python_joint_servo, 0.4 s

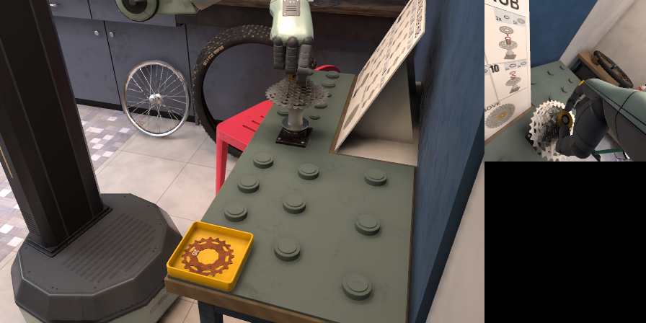R joints -23 31 82 -38 -105 73, 679 121 143, 1 0 -100, 45 -89 0, 18, tips 18 30 130, 25 81 131, 8 54 77, -14 51 68. Torso joints 697. Camera 1033 -659 530, -44 69 -57, 85 52 -3
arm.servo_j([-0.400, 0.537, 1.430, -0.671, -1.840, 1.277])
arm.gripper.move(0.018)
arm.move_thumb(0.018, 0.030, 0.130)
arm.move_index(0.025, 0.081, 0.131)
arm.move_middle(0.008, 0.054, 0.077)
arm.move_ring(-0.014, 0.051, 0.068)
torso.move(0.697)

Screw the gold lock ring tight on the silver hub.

arm.servo_j([-0.401, 0.542, 1.420, -0.673, -1.844, 1.292])
arm.gripper.move(0.020)
arm.move_thumb(0.018, 0.029, 0.130)
arm.move_index(0.026, 0.082, 0.131)
arm.move_middle(0.008, 0.054, 0.076)
arm.move_ring(-0.014, 0.051, 0.069)
